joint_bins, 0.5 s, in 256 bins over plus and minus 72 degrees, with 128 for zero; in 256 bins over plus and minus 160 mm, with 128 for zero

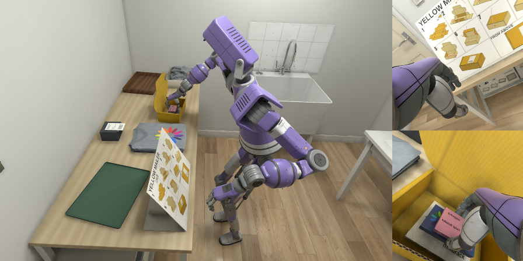R joints 84 95 -106 100 38 -22 66, 365 -529 855, 0 0 -100, 94 -33 0, 50, tips 14 14 124, 21 79 126, 4 80 125, -13 80 121. L joints -37 32 50 135 64 -55 -12, 251 401 923, 9 0 -100, -99 9 -9, 41, tips 15 -19 124, 21 -75 125, 4 -75 125, -12 -75 122. Torso joints 479. Base. Camera 477 1008 1796, -15 -79 -60, -99 17 3

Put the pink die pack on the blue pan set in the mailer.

128 128 128 128 128 128 128 148 127 107 131 128 141 129 128 135 129 128 133 128 128 128 128 128 128 128 128 108 128 128 128 128 128 128 128 128 128 128 128 128 128 128 128 128
